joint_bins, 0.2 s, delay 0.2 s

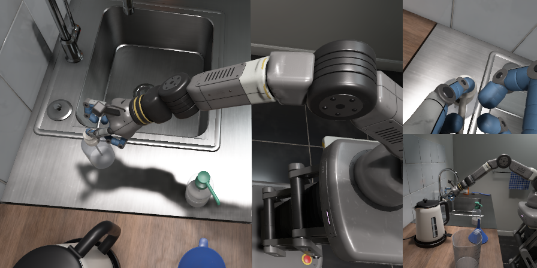R joints 9 55 74 103 16 6, 673 -45 1070, 82 13 -56, -14 -90 -42, 8, tips 0 -2 124, 19 0 91, 0 20 91, -19 0 91. Torso joints 340. Camera 477 227 1681, -6 -43 -90, -99 -6 10

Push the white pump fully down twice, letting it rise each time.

128 122 130 117 127 140 9 128 128 128 128 128 128 128 128 128 128 128 128 128
